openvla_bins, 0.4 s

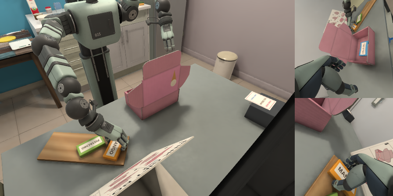R -117 168 633, 3 75 66, 98 12 -17, 46, tips 13 11 105, 18 70 106, 3 69 105, -11 69 102. L 100 -237 825, 21 75 63, -2 -64 77, 60, tips 12 -3 104, 18 -76 105, 4 -76 105, -11 -76 102. Base. Camera 1379, -3 -76 -65

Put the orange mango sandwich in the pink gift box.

128 117 119 128 128 128 99 128 128 128 128 128 128 128 128 128 128 128 128 128 128 128 128 128 128 191 128 128 128 128 128 128 128 128 128 128 128 128 128 128 128
